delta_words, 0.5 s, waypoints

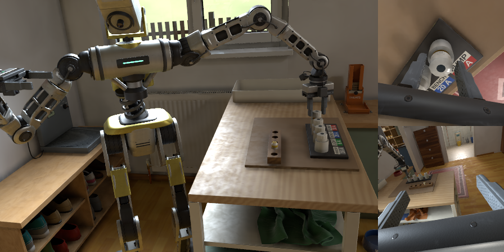R -460 211 1018, 99 7 -11, -11 1 -99, 110. L 477 511 1364, 0 100 0, 98 0 20, 47. Base. Camera 599, -3 36 93, 100 9 0

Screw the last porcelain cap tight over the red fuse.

R right 0 L right 0 cw 1 close 22 B500500500
